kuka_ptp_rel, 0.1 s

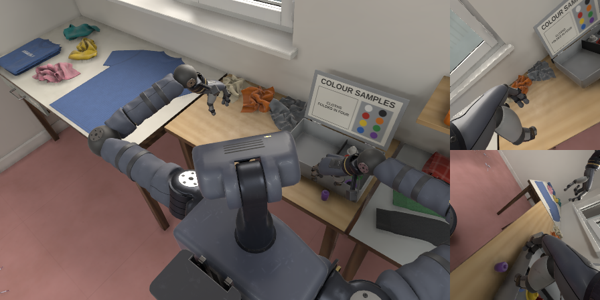R joints 94 31 -102 107 95 -40 -31, 472 25 112, 25 5 -97, -17 98 0, 46, tips 15 20 124, 24 88 126, 6 74 125, -10 40 66, -21 39 60. L joints 70 98 -53 114 88 -69 20, 442 460 252, 0 -1 -100, -100 0 0, 49, tips 15 -15 125, 24 -79 126, 6 -79 126, -10 -40 66, -22 -39 60. Torso joints 604. Base. Camera -165 -187 1006, 45 49 -75, 64 -76 -11

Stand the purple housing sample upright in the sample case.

R: GRIP(41.2)
R: SET_index({index_x 0.0, index_y -3.7, index_z 0.2})
L: GRIP(48.9)
